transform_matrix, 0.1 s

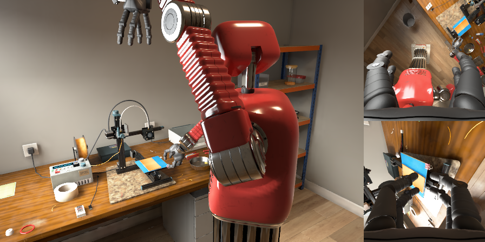R 439 -482 154, 58 -41 -71, -58 41 -71, 23, tips 18 -20 146, 18 19 146, -18 19 146, -18 -19 146. L 398 -78 804, 13 0 -99, 0 -100 0, 126, tips 18 74 147, 18 -74 147, -18 -74 147, -18 74 147. Camera -3 752 794, 27 -92 -30, -96 -28 -3
right matrix: -0.573 -0.578 0.581 0.439 -0.820 0.405 -0.405 -0.482 -0.001 -0.708 -0.706 0.154; gripper: 0.023; thumb: 0.018 -0.020 0.146; index: 0.018 0.019 0.146; middle: -0.018 0.019 0.146; ring: -0.018 -0.019 0.146
left matrix: 0.991 -0.001 0.132 0.398 0.000 -1.000 -0.002 -0.078 0.132 0.002 -0.991 0.804; gripper: 0.126; thumb: 0.018 0.074 0.147; index: 0.018 -0.074 0.147; middle: -0.018 -0.074 0.147; ring: -0.018 0.074 0.147

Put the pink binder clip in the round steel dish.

right matrix: -0.578 -0.513 0.634 0.439 -0.816 0.361 -0.452 -0.483 0.003 -0.779 -0.627 0.144; index: 0.018 0.020 0.146; ring: -0.018 -0.020 0.146
